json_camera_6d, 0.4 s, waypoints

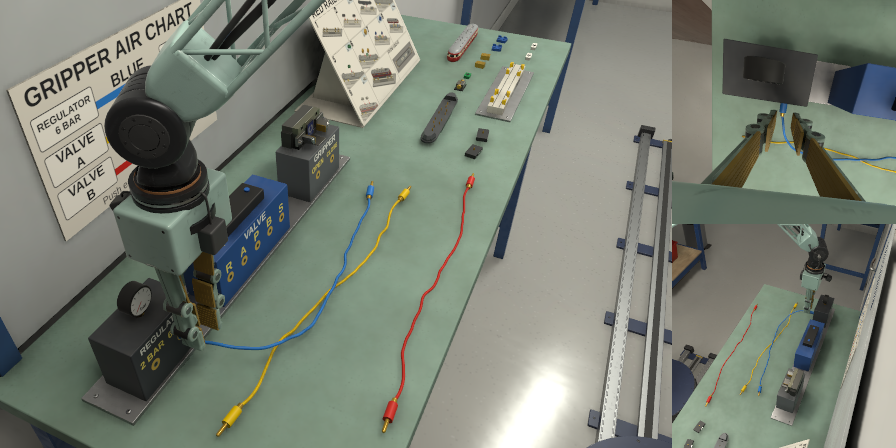R -195 144 855, 0 77 64, 41 -58 70, 30. Base. Camera 750, 0 -77 -64
{"arm": {"position": [-0.195, 0.144, 0.855], "rotation": [-0.911, -0.263, 0.318, 0.413, -0.582, 0.701], "gripper": 0.030}, "base": [0.000, 0.000, 0.000]}

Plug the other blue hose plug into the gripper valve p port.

{"arm": {"position": [-0.123, 0.065, 0.935], "rotation": [-0.998, 0.010, -0.059, -0.053, -0.615, 0.787], "gripper": 0.030}, "base": [0.000, 0.000, -0.001]}
